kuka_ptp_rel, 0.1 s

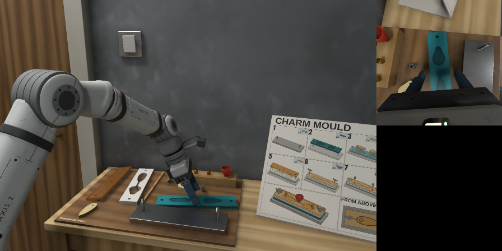R joints -10 32 87 -28 52 -104, 695 25 42, 27 -33 -91, -77 -63 0, 72. Torso joints 321. Base. Camera 50 -509 498, 72 63 -28, 66 -75 0

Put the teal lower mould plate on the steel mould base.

PTP_REL {A1 -0.03, A2 0.25, A3 0.29, A4 -0.24, A5 -0.47, A6 0.38}
